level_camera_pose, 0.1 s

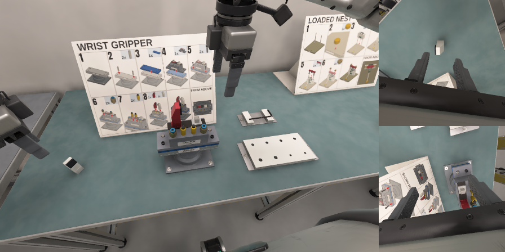R 81 215 334, 0 100 0, 16 0 -99, 94. L -347 298 193, 0 100 0, -78 0 63, 46. Base. Head -13 50. Camera 1308, 0 76 65, 100 0 0
R520554334500600500516500401094 L413574298500600500422500563046 B500500500 E500500

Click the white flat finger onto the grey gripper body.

R533555341500600500516500401110 L414578299500600500403500522046
